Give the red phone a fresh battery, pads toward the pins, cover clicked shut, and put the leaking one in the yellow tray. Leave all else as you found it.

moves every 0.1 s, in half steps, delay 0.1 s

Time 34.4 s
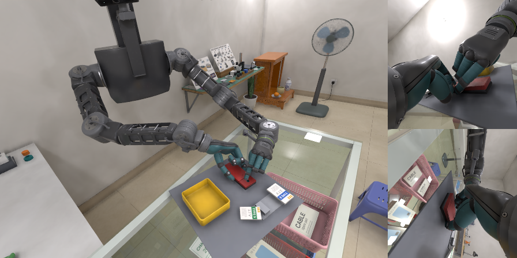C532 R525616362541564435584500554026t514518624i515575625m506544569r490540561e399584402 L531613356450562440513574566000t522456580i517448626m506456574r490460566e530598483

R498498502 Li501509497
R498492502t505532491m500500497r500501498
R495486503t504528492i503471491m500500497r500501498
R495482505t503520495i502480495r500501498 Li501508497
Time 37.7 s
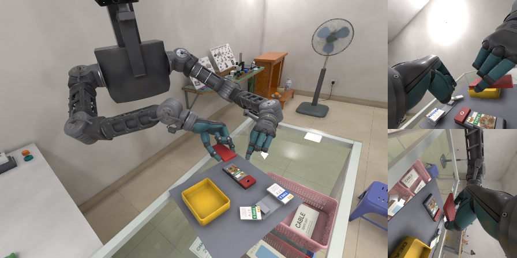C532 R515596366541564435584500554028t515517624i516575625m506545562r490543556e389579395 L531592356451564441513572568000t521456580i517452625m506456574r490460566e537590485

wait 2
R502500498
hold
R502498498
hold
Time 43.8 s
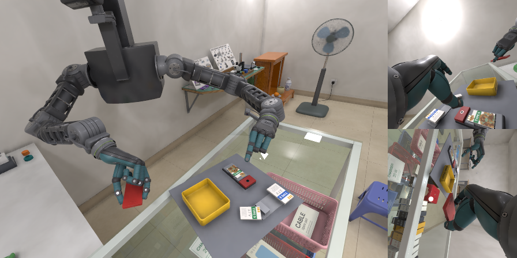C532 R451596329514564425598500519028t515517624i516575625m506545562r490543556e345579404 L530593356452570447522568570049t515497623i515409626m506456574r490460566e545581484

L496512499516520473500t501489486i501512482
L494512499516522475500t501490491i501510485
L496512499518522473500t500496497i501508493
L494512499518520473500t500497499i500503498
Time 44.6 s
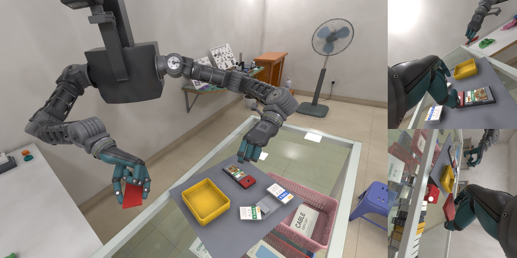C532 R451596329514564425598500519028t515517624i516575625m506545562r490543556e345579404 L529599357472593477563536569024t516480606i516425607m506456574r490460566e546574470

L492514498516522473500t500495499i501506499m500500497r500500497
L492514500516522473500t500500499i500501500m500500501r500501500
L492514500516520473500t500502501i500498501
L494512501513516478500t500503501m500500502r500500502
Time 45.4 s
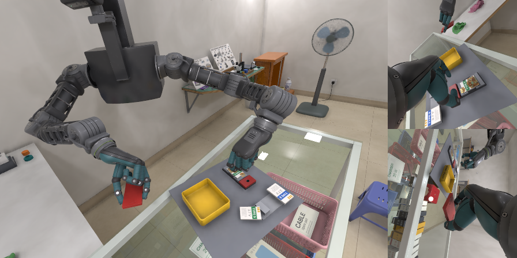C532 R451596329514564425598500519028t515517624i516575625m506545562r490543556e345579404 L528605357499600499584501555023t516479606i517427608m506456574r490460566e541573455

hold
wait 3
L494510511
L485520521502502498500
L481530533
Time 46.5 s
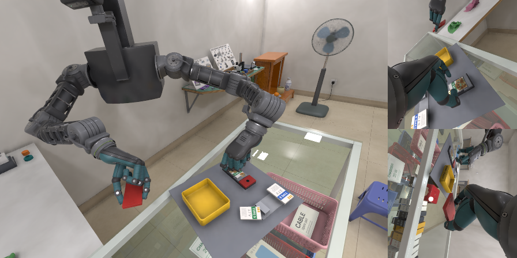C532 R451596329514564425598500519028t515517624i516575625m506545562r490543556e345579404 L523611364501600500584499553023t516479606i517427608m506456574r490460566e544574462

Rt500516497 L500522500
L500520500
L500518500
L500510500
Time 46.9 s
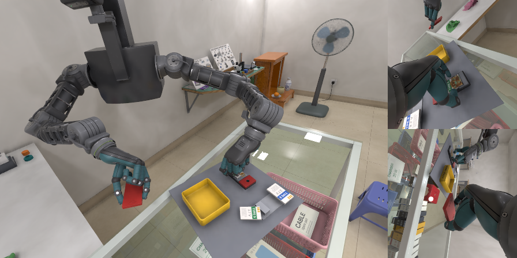C532 R451596329514564425598500519028t515517624i516575625m506545562r490543556e345579404 L523616364500600500585499553023t516479606i517427608m506456574r490460566e544575463

hold
L500502500
hold
Li499499500
hold
L500504500
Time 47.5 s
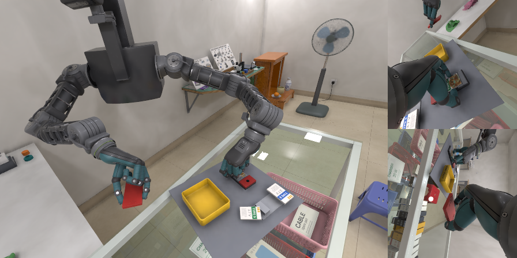C532 R451596329514564425598500519028t514517624i516575625m506545562r490543556e345579404 L523618364500600500585500553023t517479606i517427607m506456574r490460566e544576463

hold
L500504500
hold
Li499499501
hold
Lt500495500i500504501
Rt502516497
Li501504501
Lt500502500i500500501
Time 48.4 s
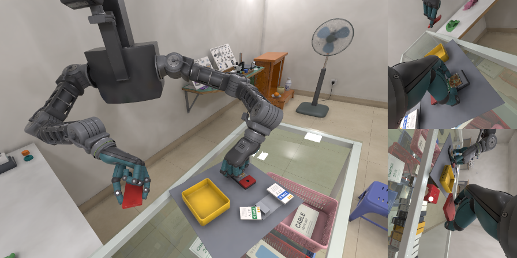C532 R451596329514564425598500519028t514517624i516575625m506545562r490543556e345579404 L523618364500600500585500553018t517476607i517430607m506456574r490460566e543576463

Lt500500499i500502499m500500499r500500499
Lt500498499i500503499m500500497r500500497
hold
Lt500497500i500503500m500500497r500500497
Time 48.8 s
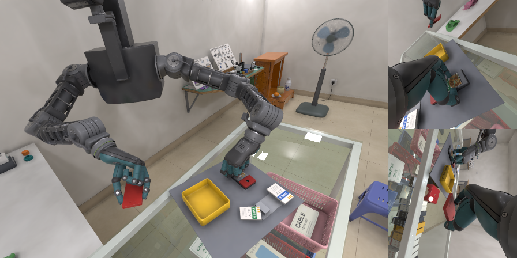C532 R451596329514564425598500519028t515517624i516575625m506545562r490543556e345579404 L523618364500600500585500553018t516476606i517431606m506456573r490460565e543576463

Lm500500497r500500497
Li501504500m500500497
Lt501497499m500500497r500500497
Lm500500497
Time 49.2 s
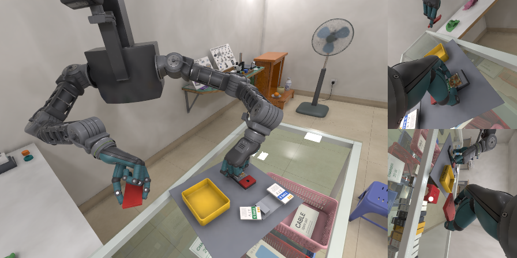C532 R451596329514564425598500519028t515517624i516575625m506545562r490543556e345579404 L523618364500600500585500553017t516476606i517431607m506456569r490460561e543576463

L500500502
L500494502m500500497r500499498
L500486502
L500476500
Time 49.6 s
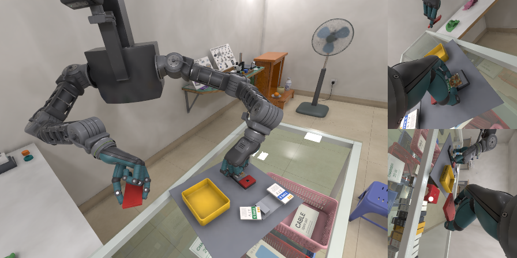C532 R451596329514564425598500519028t515517624i516575625m506545562r490543556e345579404 L523617364500600501585499553017t517476606i518431608m506456565r490459558e544576463

L497462495500496500500t500497499m500499500r500499499
L490448490500492500500
L473452472500478500500
L450472448500458500500e493496478
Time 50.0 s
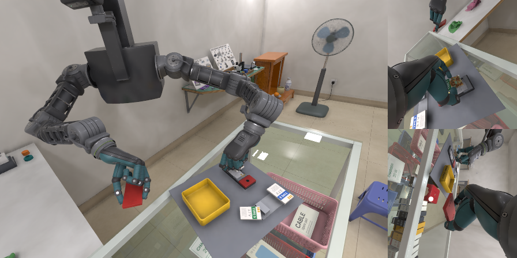C532 R451596329514564425598500519028t515517624i516575625m506545562r490543556e345579404 L522609363500600501583499556017t517476606i518431608m506455565r490458557e544574462

L431494430500444500500
L422500424498438500500
L424502424498438500500
L426502427498440500500
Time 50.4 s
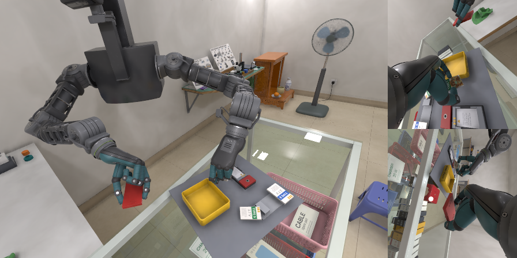C532 R451596329514564425598500519028t515517624i516575625m506545562r490543556e345579404 L509607349501600501555499583017t517476606i518431608m506455565r490458557e541575455

L436502435498448500500
L450502448498460500500
L470502469498472500500
L485502484
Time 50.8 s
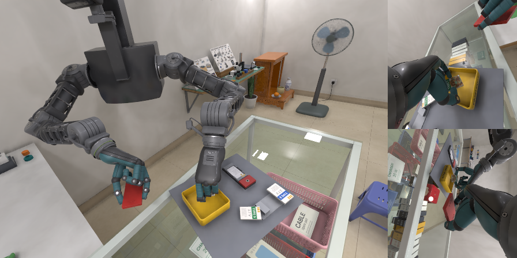C532 R451596329514564425598500519028t515517624i516575625m506545562r490543556e345579404 L497607337500600501525499597017t517476606i518431608m506455565r490458557e534578444

L495500495500496500500
hold
L500500500
hold
hold
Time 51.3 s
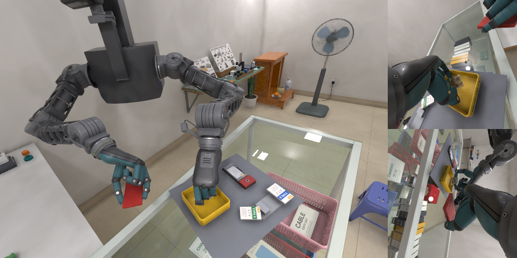C532 R451596329514564425598500519028t515517624i516575625m506545562r490543556e345579404 L496607336500600501522499598017t517476606i518431608m506455565r490458557e532579442

hold
L500512500
L500526500
L500538502
L500540500498502500500
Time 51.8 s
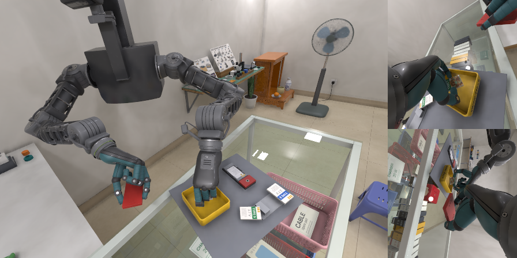C532 R451596329514564425598500519028t515517624i516575625m506545562r490543556e345579404 L496609336500600501522499598017t517476606i518431608m506455565r490458557e532580443

L502534500
L500524500
L500516500
L500514500
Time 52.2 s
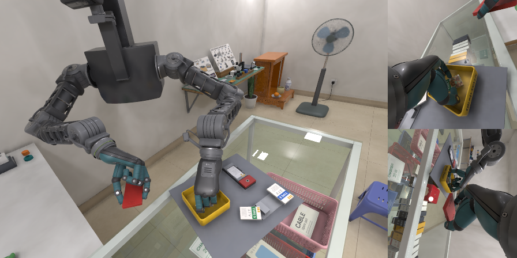C532 R451596329514564425598500519028t515517624i516575625m506545562r490543556e345579404 L496616336500600500523500597017t517476606i518431608m506455565r490458557e532582444

L500508500
L500506500t500498499i500503499
Lt500499500i500501500
Lt500501500i500499500
Lt500504500i500497500
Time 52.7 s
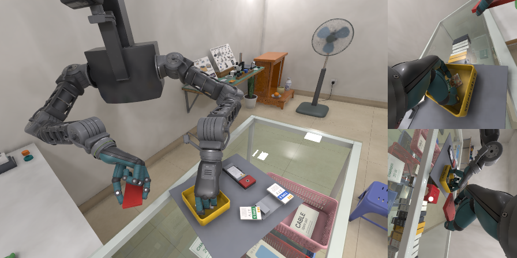C532 R451596329514564425598500519028t515517624i516575625m506545562r490543556e345579404 L496618336500600499523501597017t517476606i517431607m506455565r490458557e532582444

Lt500505500i500495500
hold
Lt499502500
hold
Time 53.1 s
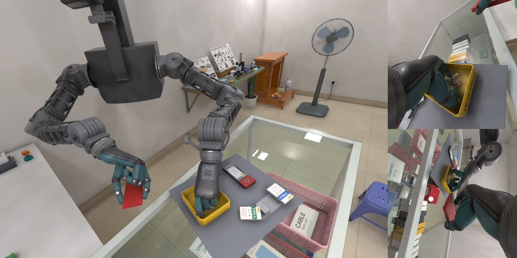C532 R451596329514564425598500519028t515517624i516575625m506545562r490543556e345579404 L496618336500600500523500597024t517480606i518427607m506455565r490458557e532582444

Li499498501
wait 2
L500486500
L502468500t500499500
L504446499m500500502r500501502
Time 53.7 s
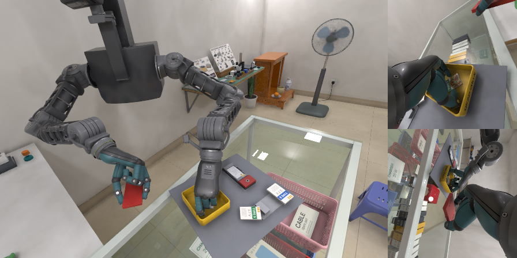C532 R451596329514564425598500519028t515517624i516575625m506545562r490543556e345579404 L496617336500600500523500597025t516481606i517425608m506455565r490458557e532582444

L513436495500498498500t500501500i500499500m500501505r500501505
L542450485504496493500m500501507r500501505
L577472476507496487500r500501506
L599490470509494486500m500500504
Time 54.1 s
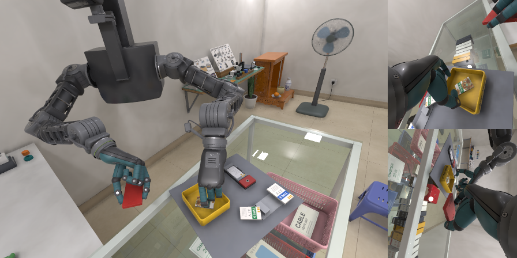C532 R451596329514564425598500519028t515517624i516575625m506545562r490543556e345579404 L500607335502600500521499598026t516481606i517425608m506456570r490459561e532578442

L603494467510492484500r500500503
L603496467510492484500m500500502
L597496468508494483500r500500501
L581498475505494487500
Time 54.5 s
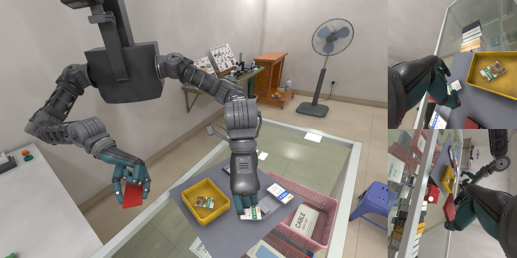C532 R451596329514564425598500519028t515517624i516575625m506545562r490543556e345579404 L523605328514599509516489598026t516482606i517424608m506456574r490460565e529574436

L559500482504496489500
L535500489
L513500495
hold
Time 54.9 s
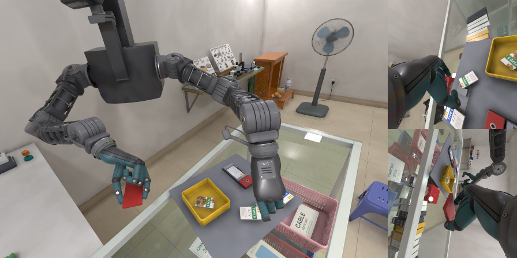C532 R451596329514564425598500519028t515517624i516575625m506545562r490543556e345579404 L534605325519597512513486598026t516482606i517424608m506456574r490460566e526570431

L502500500
hold
hold
hold
L485512501
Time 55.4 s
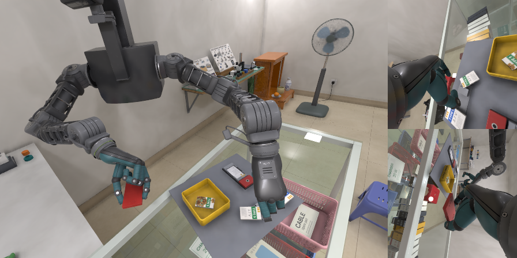C532 R451596329514564425598500519028t515517624i516575625m506545562r490543556e345579404 L534605325520597511513486598026t516482606i517424608m506456574r490460566e526570431

L473524500
Rt503516497 L461536502500502500500e501514504
L459540501e501514506
L471538502
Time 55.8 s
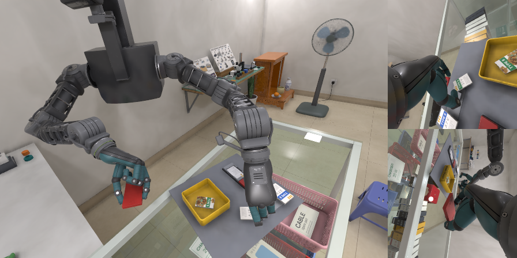C532 R451596329514564425598500519028t516517624i516575625m506545562r490543556e345579404 L528610325520597511513486598026t516482606i517424608m506456574r490460566e526572432

L487532501
L500524502
Rt500516497 L503520503
L503512503
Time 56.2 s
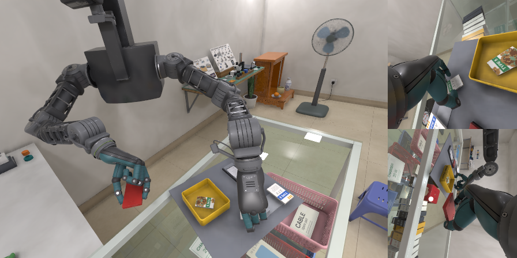C532 R451596329514564425598500519028t517517624i516575625m506545562r490543556e345578404 L526616325520597511513486598026t516482606i517424608m506456574r490460566e525574433

L502506500
hold
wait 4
Lt500496500i500505500
hold
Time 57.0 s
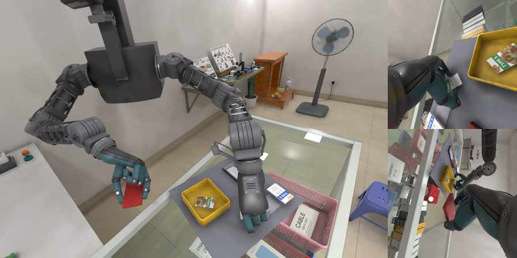C532 R451596329514564425598500519028t516518624i516575625m506545562r490543556e345579404 L526617325520597511513486598026t516482606i517424608m506456574r490460566e526575433

Lt500496500i500505500
Li501505500
Li501505500
Lt500502500i500505500
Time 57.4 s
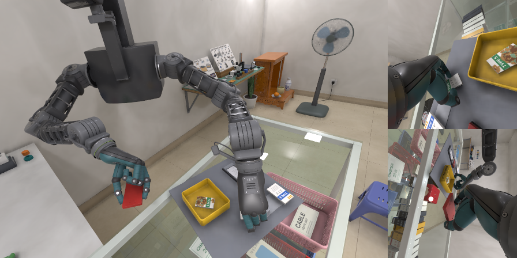C532 R451596329514564425598500519028t516518624i516575625m506545562r490543556e345579404 L526617325520597511513486598019t516477606i517431608m506456574r490460566e526575433

Rt499515497 Lt500499500i500501499
Lt500496499i500502498m500500497r500500497
hold
Lt501496499i501504499m500500497r500500497
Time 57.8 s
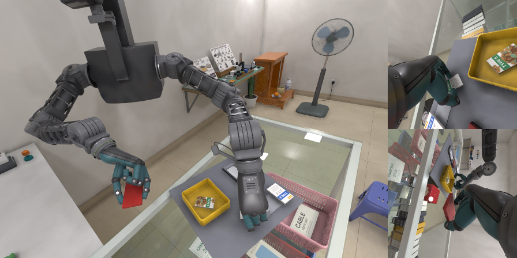C532 R451596329514564425598500519028t514517624i516575625m506545562r490543556e345578404 L526617325520597511513486598018t516477607i517433607m506456573r490460565e526575433

Lm500500497r500500497
Rt502516498 Lm500500497
Lm500500497r500500497
L500500500
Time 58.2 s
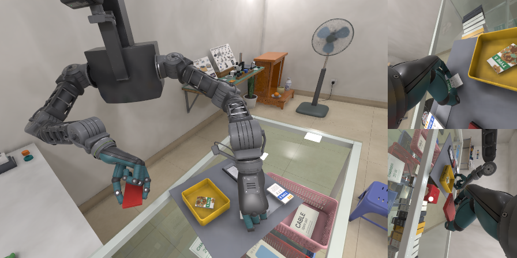C532 R451596329514564425598500519028t514517624i516575625m506545562r490543556e345578404 L526617325520597511513486598017t517476607i518432608m506456569r490460561e526575433

L500494500m500500497r500499498
L500488500500500502500
L500478500497500505500
L502470500494500511500m500499499r500499499
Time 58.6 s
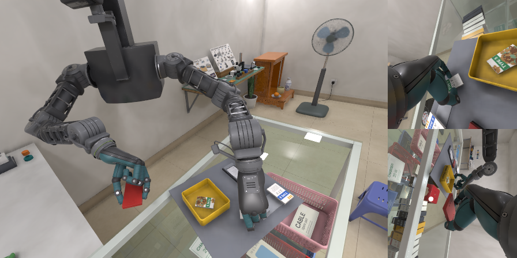C532 R451596329514564425598500519028t514517625i516575625m506545562r490543556e345579404 L526616325519597511514486598017t517476607i518432608m506456566r490459559e526575433

L503462505488500520500
L504460509486504528500
L505468524489514524500
L505480536493526515500
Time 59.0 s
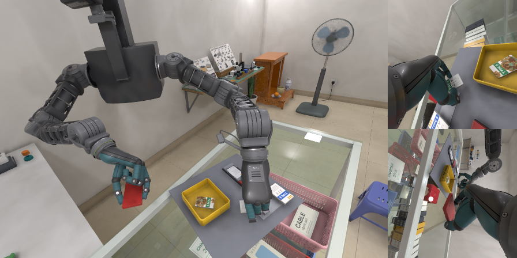C532 R451596329514564425598500519028t514517625i516575625m506545562r490543556e345578404 L526609326507600504515495599018t517476607i518432608m506455565r490458558e529574436

L502490546496534507500
L502496547499538504500
L502500547500538502500
L502502547500538500500
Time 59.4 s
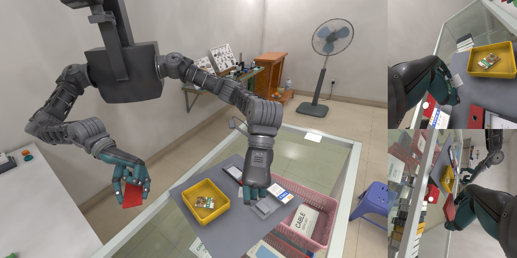C532 R451596329514564425598500519028t514517625i516575625m506545562r490543556e345579404 L527606334500600500536500593018t517476607i518432608m506455565r490458558e534575444

L502500547500538500500
L502500547502538500500
L502500547502538500500
L502500547502538500500
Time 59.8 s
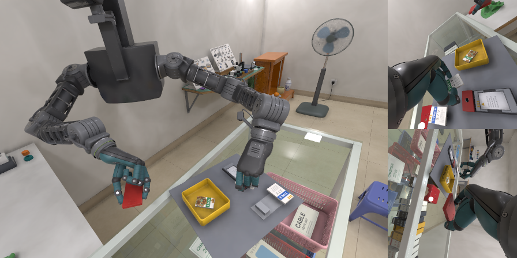C532 R451596329514564425598500519028t514517625i516575625m506545562r490543556e345578404 L527606344500600499560500580018t517476607i518432608m506455565r490458558e538575449

L502500547502538500500
L502502546502536500500
Rt503516497i501485497 L502500537500528500500
L501500525500520500500
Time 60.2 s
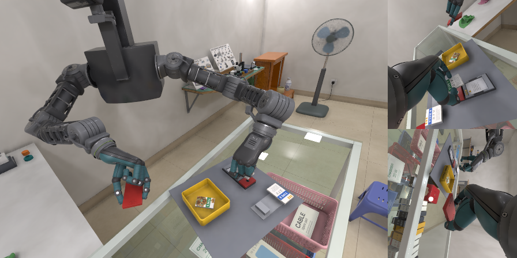C532 R451596329514564425598500519028t514517625i516575625m506545562r490543556e345579404 L527607353501600500578500562018t517476607i518432608m506455565r490458558e540575453

L499500514502512500500
hold
hold
Rt500516497 L502500500t499497498
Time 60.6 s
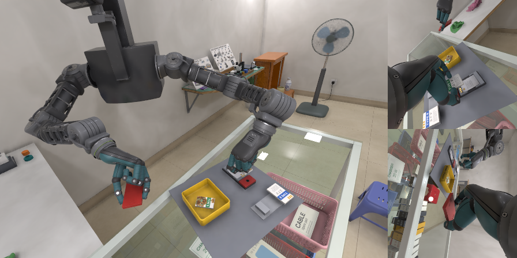C532 R451596329514564425598500519028t516518625i515575625m506545562r490543556e345579404 L527607357500600500584500554018t517476607i518432608m506455565r490458558e540575454

Le503494503
hold
hold
hold
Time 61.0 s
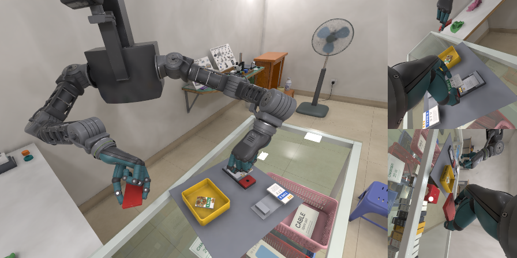C532 R451596329514564425598500519028t516518625i515575625m506545562r490543556e345579404 L528607357501600500584499554017t517476607i518432608m506455565r490458558e541574454

hold
L494510509503500497500
L488518520506500491500
L481526531509502486500
L480528535509502486500
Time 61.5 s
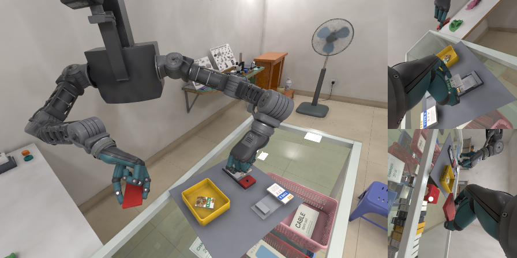C532 R451596329514564425598500519028t516518625i515575625m506545562r490543556e345579404 L526608359503600502584496554017t517476607i518432608m506455565r490458558e541574455

L484530527506502489500
Rt499515497i502484497 L491526514504500493500
L497520505
L500514500
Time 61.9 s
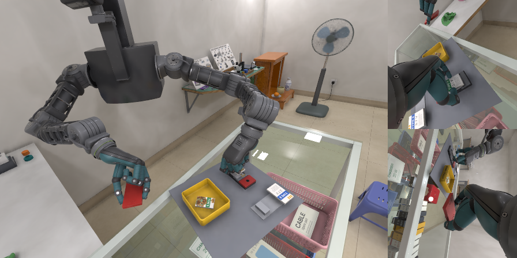C532 R451596329514564425598500519028t515517624i515575625m506545562r490543556e345579404 L524614364511599507584487553017t517476607i518432608m506455565r490458558e543574459

L500510498
L499508496
L497504495
L497502495500500502500
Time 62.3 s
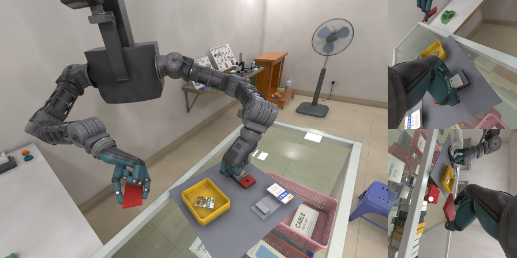C532 R451596329514564425598500519028t514517624i515575625m506545562r490543556e345579404 L524616364512599507584486553017t517476607i518432608m506455565r490458558e542575459

Rt502516497 L498502498496500507500
L502504500491500512500
L503506503490500516500
L503504503490500516500
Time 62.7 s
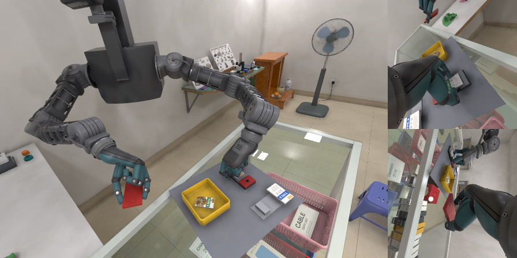C532 R451596329514564425598500519028t514517624i515575625m506545562r490543556e345579404 L523617363507600505584492553017t517476607i518432608m506455565r490458558e543576460

L502504502
L500504502497500503500
hold
hold
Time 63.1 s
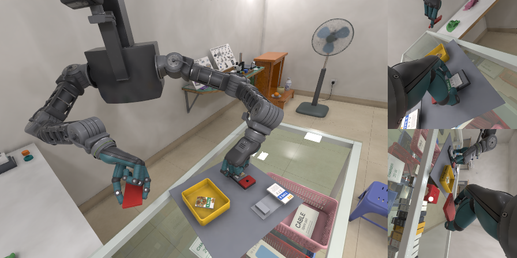C532 R451596329514564425598500519028t514517624i515575625m506545562r490543556e345579404 L523617364500600500585500553017t517476606i517431608m506455565r490458558e543576463

Lt500498499i500504499
Lt500499500i500501500
Lt500501500i500499500
Lt500504501i500497500
Lt500505500i500496500
Lt500503500
hold
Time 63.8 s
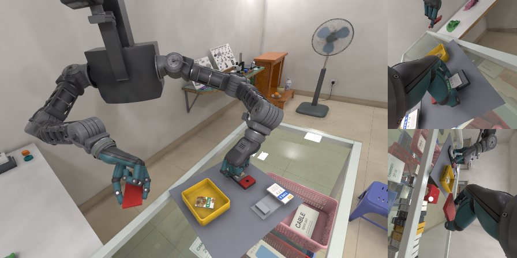C532 R451596329514564425598500519028t514517624i515575625m506545562r490543556e345579404 L523618364500600500585500553022t516479607i517429608m506455565r490458558e543576463

Li500497501
Rt503516498 L498500500
L498492500i499498501
L498482500
L500464500i499499500m500500502r500501502
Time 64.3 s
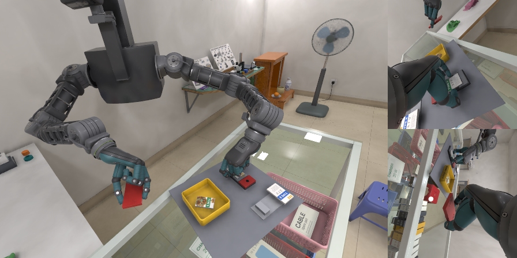C532 R451596329514564425598500519028t515517624i515575625m506545562r490543556e345579404 L523617364500600500585500553024t517480606i518427608m506455565r490458558e543576463

L502446500i500500499m500501505r500501505
L502430500i500501499m500500506r500501506
L500426500m500500506r500501505
L500438500m500500504r500501503
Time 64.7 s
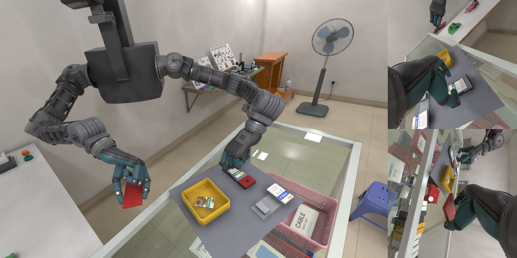C532 R451596329514564425598500519028t516517625i515575625m506545562r490543556e345579404 L523607364500600500585500553024t517480606i517426608m506456569r490459562e544573462

L500456500m500501503r500500502
Rt500516497 L500478500
Lm500500501r500500501
hold
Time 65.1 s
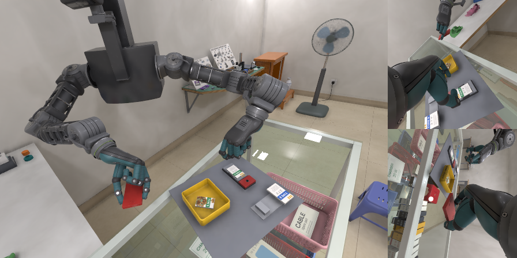C532 R451596329514564425598500519028t516517625i515575625m506545562r490543556e345579404 L523598364500600500585500553023t516480606i517426608m506457574r490460566e544571460

L500500500
hold
B500500504
B500500514
B500500530
